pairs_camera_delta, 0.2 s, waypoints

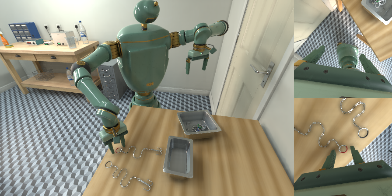R -137 232 670, 8 85 53, -80 37 -48, 46. L 295 -169 859, 5 83 56, -92 26 -29, 110. Camera 585, -5 -83 -56

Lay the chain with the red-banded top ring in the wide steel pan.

R: position x=+0 y=+8 z=+6 rotation rx=-0.2 ry=+0.0 rz=-0.1 | L: position x=+0 y=+0 z=+0
